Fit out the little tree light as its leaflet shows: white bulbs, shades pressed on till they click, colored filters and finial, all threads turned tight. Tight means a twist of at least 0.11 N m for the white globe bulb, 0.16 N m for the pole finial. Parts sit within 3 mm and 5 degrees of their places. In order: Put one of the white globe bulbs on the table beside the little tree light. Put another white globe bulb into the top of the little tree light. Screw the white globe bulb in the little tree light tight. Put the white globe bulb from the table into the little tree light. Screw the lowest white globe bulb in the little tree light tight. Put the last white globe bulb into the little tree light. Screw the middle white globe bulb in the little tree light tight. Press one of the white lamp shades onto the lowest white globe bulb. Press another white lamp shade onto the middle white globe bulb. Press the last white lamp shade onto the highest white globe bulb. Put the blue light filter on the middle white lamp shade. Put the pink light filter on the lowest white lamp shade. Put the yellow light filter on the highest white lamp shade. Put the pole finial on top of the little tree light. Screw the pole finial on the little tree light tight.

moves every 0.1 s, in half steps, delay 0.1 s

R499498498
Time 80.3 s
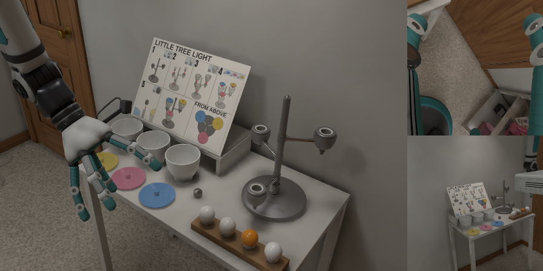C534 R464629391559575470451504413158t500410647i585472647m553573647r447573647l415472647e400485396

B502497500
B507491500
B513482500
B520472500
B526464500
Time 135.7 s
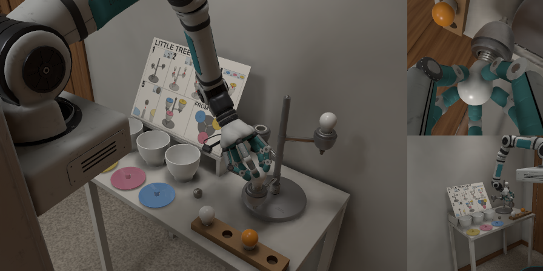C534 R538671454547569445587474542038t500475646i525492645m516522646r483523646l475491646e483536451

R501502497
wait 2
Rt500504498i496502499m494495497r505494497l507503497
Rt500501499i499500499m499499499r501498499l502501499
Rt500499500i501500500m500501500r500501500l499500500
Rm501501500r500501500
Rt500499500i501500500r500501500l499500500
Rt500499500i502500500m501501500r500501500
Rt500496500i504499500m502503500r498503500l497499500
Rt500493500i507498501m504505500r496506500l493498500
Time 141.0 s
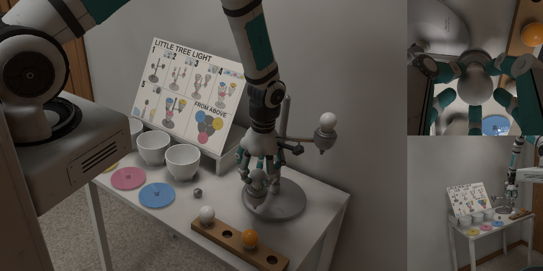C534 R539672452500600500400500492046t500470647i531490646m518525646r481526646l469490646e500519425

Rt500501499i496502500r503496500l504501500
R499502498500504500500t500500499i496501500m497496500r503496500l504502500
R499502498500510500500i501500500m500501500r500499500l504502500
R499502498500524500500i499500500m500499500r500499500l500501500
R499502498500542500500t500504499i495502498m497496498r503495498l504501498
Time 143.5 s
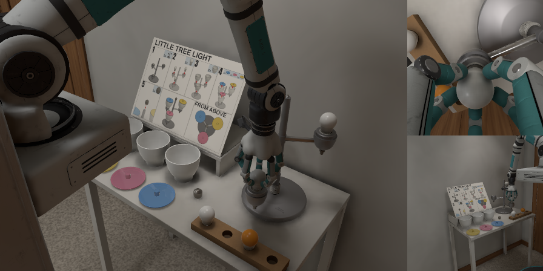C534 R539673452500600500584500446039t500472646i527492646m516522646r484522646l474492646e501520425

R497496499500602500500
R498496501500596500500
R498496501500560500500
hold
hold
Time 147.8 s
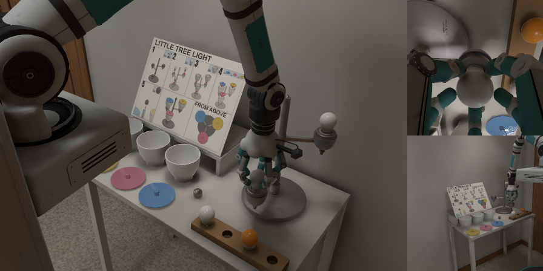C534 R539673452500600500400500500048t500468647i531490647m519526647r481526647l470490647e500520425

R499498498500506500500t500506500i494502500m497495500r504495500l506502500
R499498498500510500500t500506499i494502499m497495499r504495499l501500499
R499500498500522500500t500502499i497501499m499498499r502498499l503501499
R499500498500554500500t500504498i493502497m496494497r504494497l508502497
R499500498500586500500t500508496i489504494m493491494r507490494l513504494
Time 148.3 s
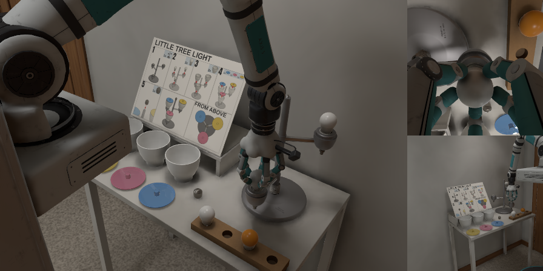C534 R539673452500600500401500511040t500472647i527491648m517523647r484523648l472492647e500520425

R499500498500600500500t500509496i487505494m492489494r508488494l515504494
R499498498500604500500t500509496i487505494m492489494r508488494
R499498498500604500500
R499498498500602500500
R499498498500602500500
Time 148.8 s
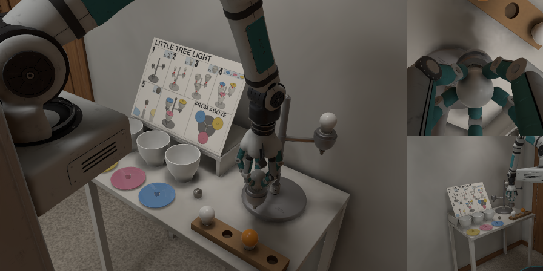C534 R539673452500600500457500590038t500473646i526491647m516522646r485522647l473492647e501520425

R499498498500604500500
R499498498500604500500
R499498498500602500500
R499498498500602500500
R497498499500604500500
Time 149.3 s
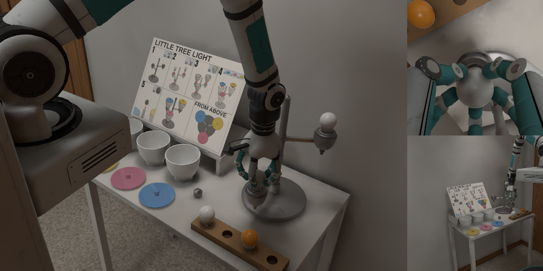C534 R539673452500600500552500586038t500473646i526491647m516522646r485522647l473492647e501520425

R497498499500604500500
R498498497500604500500
R498498497500602500500
R497498499502602499500
R497498499502604499500
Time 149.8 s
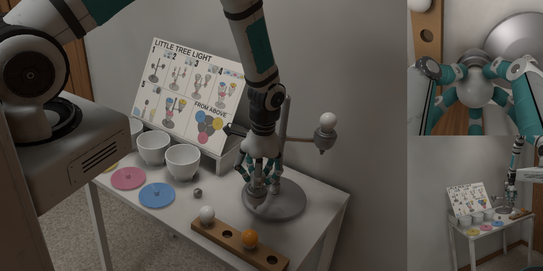C534 R539673452500600500600500503038t500473646i526491647m516522646r485522647l473492647e501520425

R497498499500604500500
R497498499500602500500
R497498499500602500500i487505494m492490495r507488494l514502494
R497498499500604500500
R497498499502596499500
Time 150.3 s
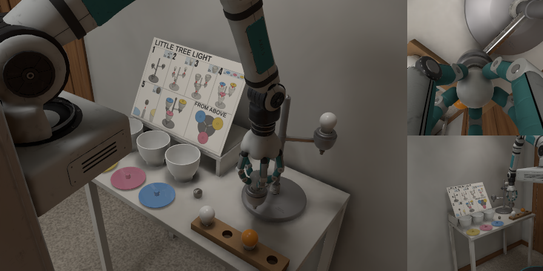C534 R539674452500600500557500418038t500473646i526492647m516522646r485522647l474492647e501520425

R497498499502558499500
R499498498500520500500
hold
hold
R497498499500498500500t500506497i490504495m495492496r506491495l511502495
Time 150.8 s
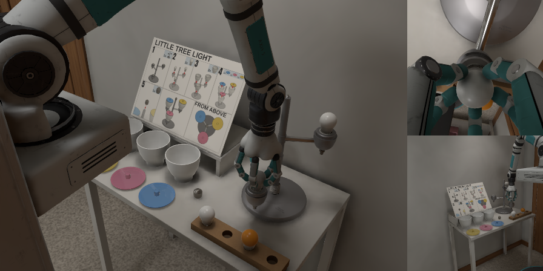C534 R539674452500600500524500403038t500473646i526492647m516522646r484522647l474492647e501520425

R497498499500496500500t500502499i497501499m498497499r502497499l504501499
R497498499500496500500t500499500i500499500m501500500r500501500l499500500
R497496499500494500500i501500500
R499498498500488500500t500499500m500501500r499501500l499500500
R499498498502478499500t500499500i501500500m500500499l499500500
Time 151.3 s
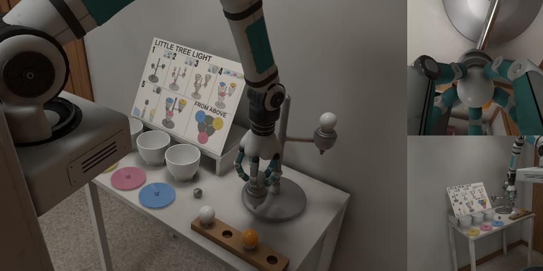C534 R539673452500600499529500404042t500471647i528492647m517524647r484523647l472491647e501520425

R499498498502446499500t500497500i502499500m502502500r498502500l497499500
R499498498500414500500t500495500i505498500m503503500r497504500l495498500
R500498500500400500500t500496500i503498500m503503500l496498500
R500498500500396500500t500498500
R499498498500396500500m501500500
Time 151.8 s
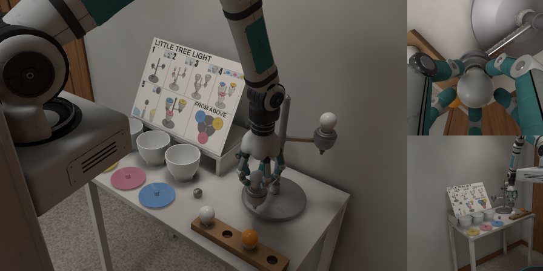C534 R539673452500600500583500444051t500466647i532490647m519527647r481526647l468490647e501520425

R499498498500398500500i500500499r500500499l500500499
R499498498500398500500
R499498498500398500500
R499498498500396500500
R499498498500396500500
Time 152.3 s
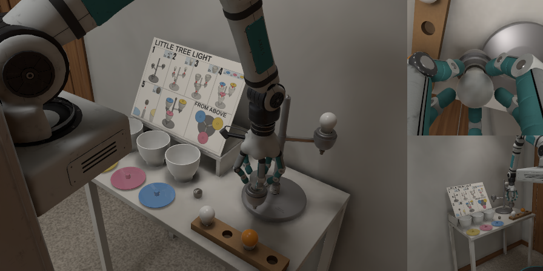C534 R539673452500600500592500539051t500466647i532490646m520527647r480527646l468490646e501520425

R499500498500398500500
R499500498500398500500
R499498498500396500500
R499498498500396500500
R499498498500398500500
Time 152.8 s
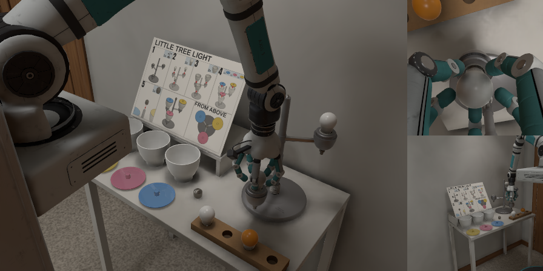C534 R539673452500600500517500598051t500466647i532490646m520527647r480527646l468490646e501520425

R499498498500398500500
R499498498500398500500
R499498498500396500500
R499498498502396499500
R499498498502398499500
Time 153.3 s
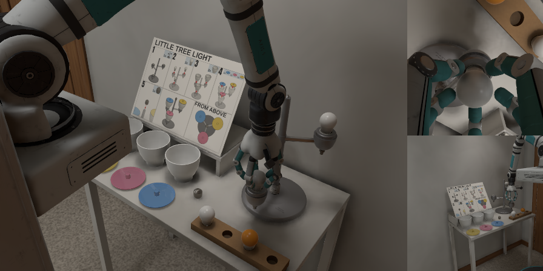C534 R539673452499600500427500568051t500466647i532490646m520527647r480527646l468490646e501520425

R499498498500398500500
R499498498500404500500
R499500498500440500500
hold
hold
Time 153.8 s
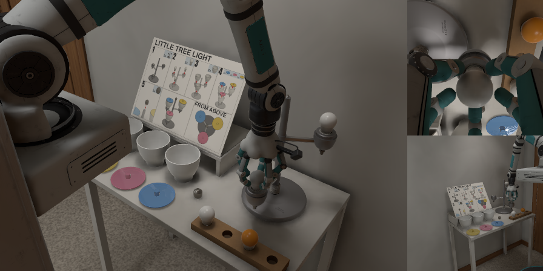C534 R539674452499600500400499499051t500466647i532490646m520527647r480527646l468490646e501520425

hold
Rt500504500i497501500m497497500r502498500l503501500
R499498498502504499500t500505500i496501500m496496500r503496500l504501500
R500498500502506499500t500505500m496496500
R499498498500506500500t500505500i496501500m497495500r503496500l504501500
R499498498500510500500t500501500i496501500m497495500r503496500l504502500
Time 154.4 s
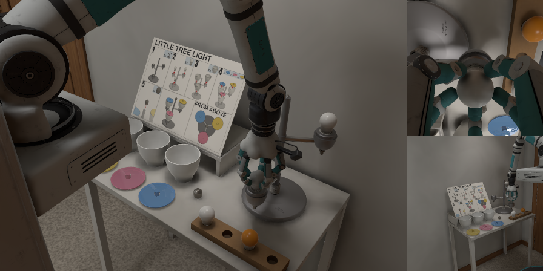C534 R539674452500600500400500503043t500471647i528491646m517524647r483524647l471490646e501520425

R499498498500522500500i496501500m500499499r500500499l504502500
R499498498500554500500t500500499i501500500r500500499l502501500
R499500498500586500500t500506498i496502498m495494497r503495498l504501498
R499500498500598500500t500509497i492504496m492490495r506491496l509502496
R499498498500602500500t500511496i487505494m490487494r508488495l512503494
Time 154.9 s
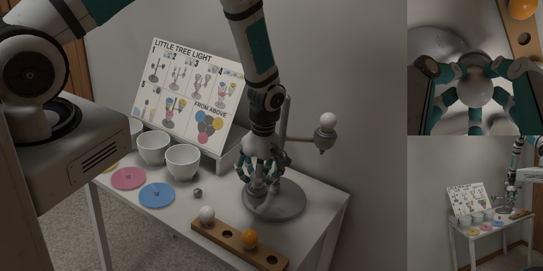C534 R539674452500600500414500550041t500471647i527491646m517522647r483523646l473492647e501520425

R499498498500602500500i488504495m490488494
R499498498500602500500i489504495r508490495
R499498498500602500500
R499498498500602500500l512502495
R499498498500602500500
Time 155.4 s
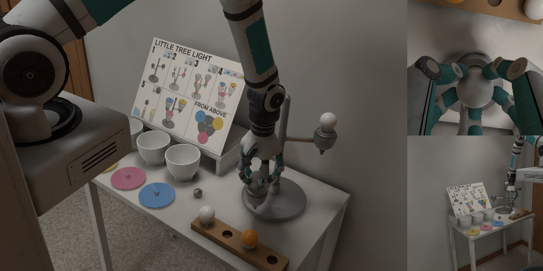C534 R539674452500600500484500599039t500472647i526492646m516522647r484522646l474492646e501520425

R499498498500602500500
R499498498500602500500
R499498498500602500500
R499498498500602500500
R499498498500602500500
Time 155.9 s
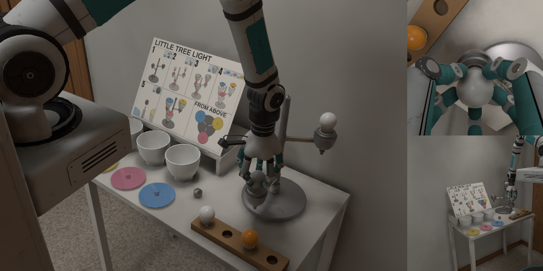C534 R539674452500600500580500561039t500472647i526492646m516522647r484522646l474492646e501520425

R497498499500602500500
R497498499500602500500
R499498498500596500500
R499498498502578499500
R497498499502562499500
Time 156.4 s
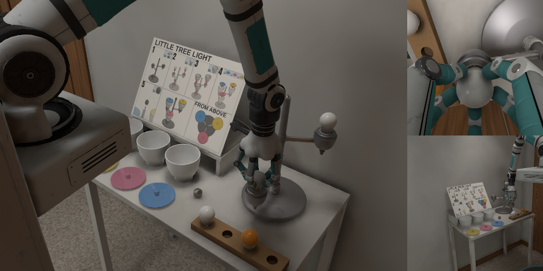C534 R539674452500600499598500479039t500472647i526492646m516522647r484522646l474492646e501521425

R497496499500556500500
R499496498501556502500m489490494r508490495l512501495
R499498498500556500500
R497496499500556500500i490506495m487491494r506489495l513499495
R497496499500556500500i491508495m486492494l514497495
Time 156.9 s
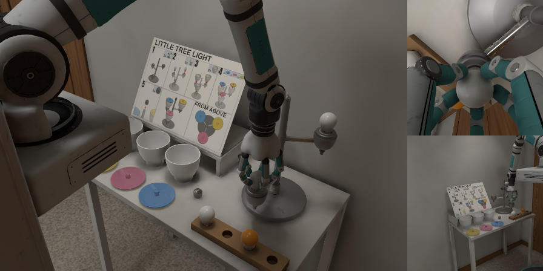C534 R539674452500600500571500430039t500472647i525489646m518520647r486523646l473494646e501521425

R499498498500556500500m483494494r502486495l515494495
R499498498502558499500i492511495r501486495l515492494
R498498497500552500500i493512496r499484495l513498495
R496498498500530500500
Ri493507496m486494494r497483495
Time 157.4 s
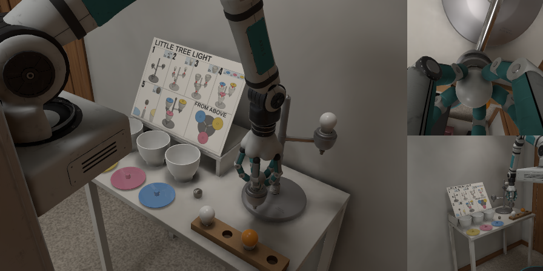C534 R540674452500600500528500404038t500473647i525492645m517520647r489525646l473491646e501521425

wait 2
Rt500506498i495504498m492495497r502491497l510500497
R496496498t500501499i499501499m498499499r501498499l502500499
Rt500499500i501500500m500501500r501501500l499500500
R497494499r500501500
R497490499t500499500m499501500r500501500l499499500
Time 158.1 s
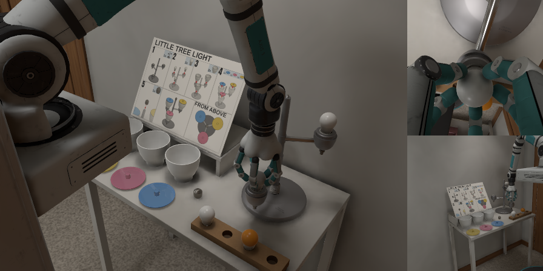C534 R539674452500600500525500403041t500471647i527491646m520521648r484524647l472492647e501520425

R497484499t500499500i501500500m499501500l499499500
R496472498500498500500t500496500i503499500m501503499r498503499l496498500
R492460495502492499500t500495500i506498500m503507499r496504500l495498500
R480458491505478492500m502506499l497499500
R468460486508462486500i503499501
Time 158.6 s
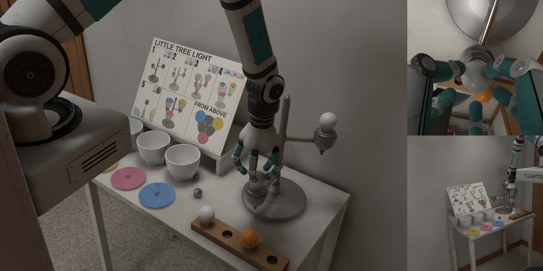C534 R538667452502600501529501404049t500467647i531490646m521525647r482526647l468490647e498515424

R450470479510444478500m500501500r499501500
R438482474511430472500m499500500
R436494475508428470500
R441504475503434470500
R441510475500434469500
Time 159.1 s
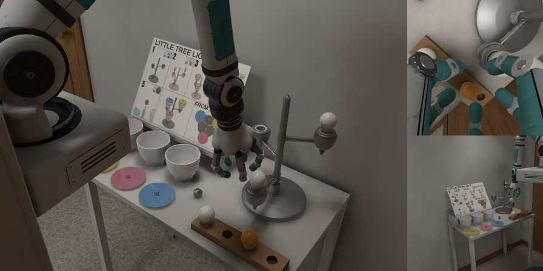C534 R524662446521597515577494436053t500466647i533490647m520528647r480528647l468490647e490503420

R435518473497426464500
R430526472494420462500
R429534470487416463500
R434540472483416464500
R446540476482428469500
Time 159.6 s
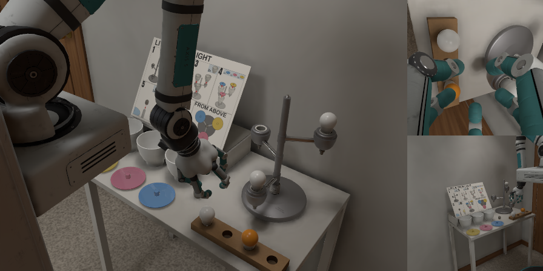C534 R506669440535589530592462505053t500466647i533490647m520528647r480528647l468490647e491510427

R456536482483440475500
R470526485489458481500
R482516490495474487500
R492508495497488495500
hold
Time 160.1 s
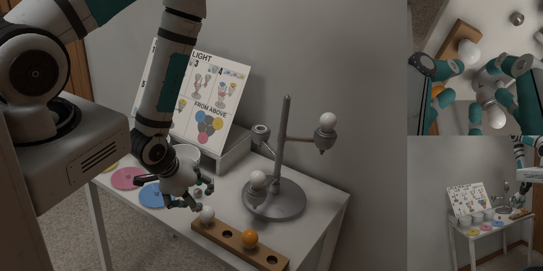C534 R497676436538586535572449547053t500466647i533490647m520528647r480528647l468490647e496525435

R499498498500500500500
R499498498
hold
R503504501498500504500
R507508503492500507500
R512514509485500514500
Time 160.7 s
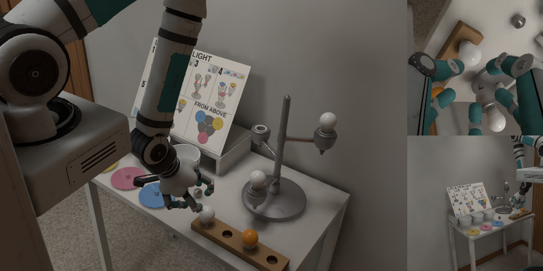C534 R497677437536587534573451548053t500466647i533490647m520528647r480528647l468490647e496525435

R518522515480500521500
R523526519474502527500
R526530520472502531500
R524532521472500531500
R522534517474500527500
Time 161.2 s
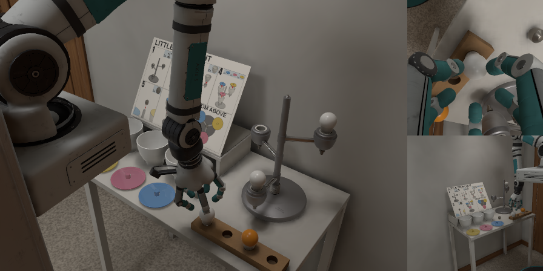C534 R502685441514598513581481555053t500466647i533490647m520528647r480528647l468490647e494521434

R514536512482500520500
R509538507488500514500
R505536501492500507500
R503532501
R499522498
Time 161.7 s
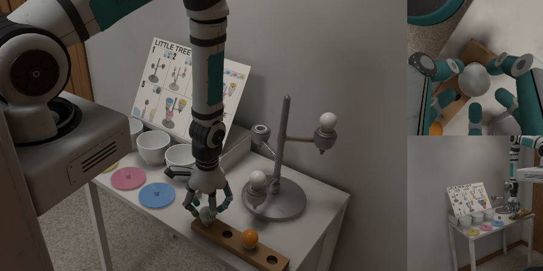C534 R505695444500600500582500557053t500466647i533490647m520528647r480528647l468490647e497530436

R499512498
R499506498
R499502498500500500500
hold
hold
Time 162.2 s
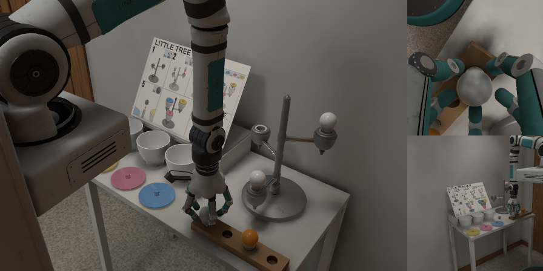C534 R505698444500600500582500557053t500466647i533490647m520528647r480528647l468490647e498534437

hold
hold
R502498499
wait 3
R501500497t500504500i496501500m498497500r502497500l503501500
Rt500506500i495501500m497496500r503495500l505501500
R498500497i495502500m497496500
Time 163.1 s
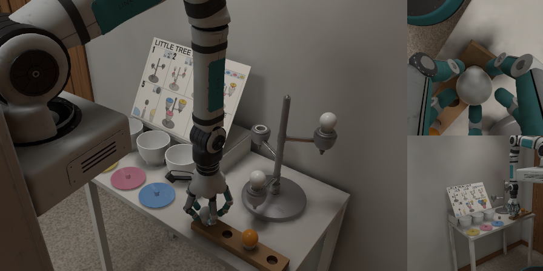C534 R505698443500600500582500557050t500467647i531490647m519527647r481527647l469490647e498534437

R498500497t500506500i494502500m497496500r503495500l505502500
R499502498t500506500i495502500m497496500r503495500l505502500
Rt500501500i499500500m497496500r501499500l505502500
R499494498t500503499i495501498m498497499r503496498l503501499
R501486497t500506496i491503495m495493496r506492495l508502496
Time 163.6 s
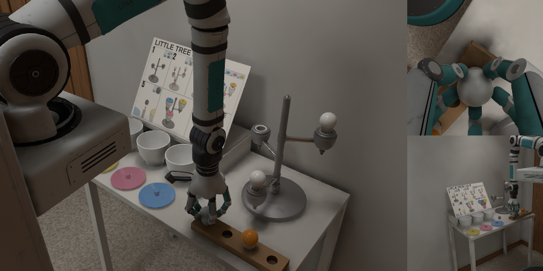C534 R505699443500600500582500557041t500473648i527491648m517523647r483523648l473491647e498535437

R502470499t500510495i486505493m492490493r509488493l512504493
R501456502500496500500l512504494
R506442510500488500500r508489494
R515432521500478500500m493490495
R525428534500464500500
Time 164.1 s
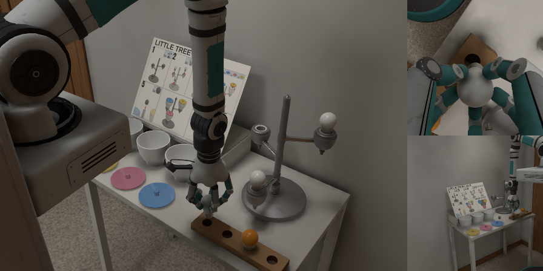C534 R507687445500600500578500562039t500473646i526492646m516522646r484523647l474491646e496526435

R533426548500452500500
R539428558500444500500
R543430560500440500500
R546432566500440500500
R547434567500440500500
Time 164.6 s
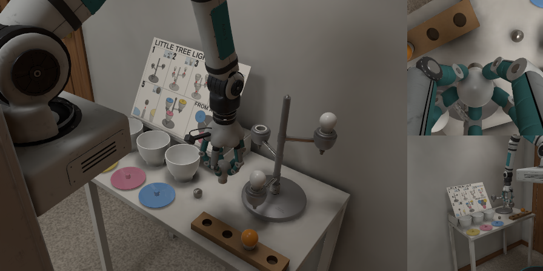C534 R516670458500600500544500590039t500473646i526492646m516522646r484523647l474491646e489512432

R548438569500440500500
R549442571500440500500
R550444572500440500500
R551448574500440500500
R552452576500440500500
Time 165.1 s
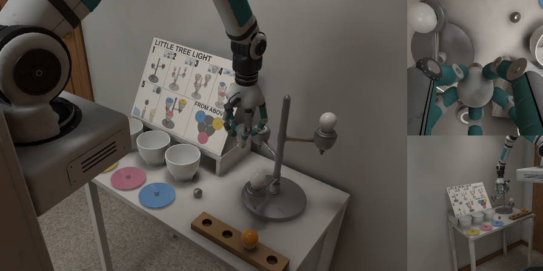C534 R531651480500600500482500598039t500473646i526492646m516522646r484523647l474491646e486510432

R551458574500442500500
R547466567500448500500
R541476557502456499500
R529484541502470499500
R517490525502482499500
